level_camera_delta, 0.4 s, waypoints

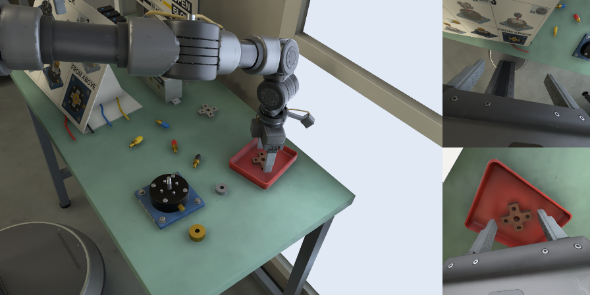R 159 721 721, 0 100 0, 11 0 -99, 75. L -352 399 857, 0 100 0, 63 0 -78, 110. Camera 749, 5 70 72, 100 -7 0

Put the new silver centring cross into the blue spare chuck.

R486460517500496500500 L500500500
